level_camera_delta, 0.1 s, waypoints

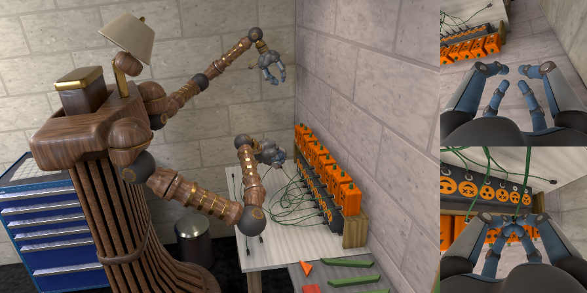R 235 794 1399, 69 59 42, 1 -58 81, 4, tips 0 -16 176, 17 3 176, 3 7 171, -7 -3 172. L 289 487 1762, 42 90 -8, -50 31 81, 34, tips 0 27 179, 27 0 178, 0 -27 179, -27 0 179. Base. Camera 986, -5 44 89, 99 10 0

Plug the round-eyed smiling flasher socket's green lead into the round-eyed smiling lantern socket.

R548503484499524498496t500517490i476490484m498486490r514503490 L501501501500500499499t500499499i499500500m500500500r500500500 B500500500
